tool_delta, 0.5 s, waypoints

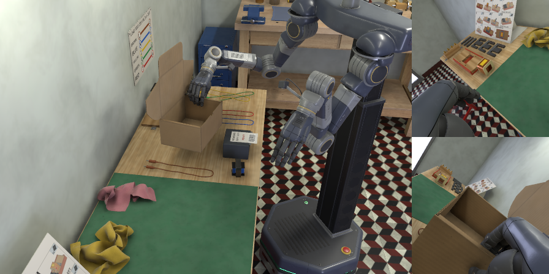R -28 893 1533, -15 90 -41, -32 -43 -85, 6, tips 15 34 124, 20 55 126, 4 55 125, -12 57 121, -28 66 109. L 234 783 1043, -19 98 11, 50 0 86, 96, tips 15 12 123, 21 -106 124, 4 -106 125, -13 -107 122, -28 -104 102. Base. Camera 1089, -1 57 82, 100 1 0

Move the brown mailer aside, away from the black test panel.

R596650577502502493494t502518494i500489496m501496498r500500500l500498500 L500500500500500500500 B500500500
